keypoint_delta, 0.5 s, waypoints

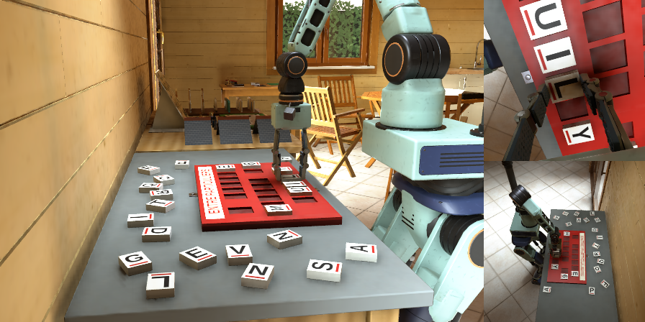R 128 322 1230, 1 100 -1, -99 1 -12, 53. Base. Camera 359, 0 23 97, 100 0 0

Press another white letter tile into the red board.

R500515500491501500509501503
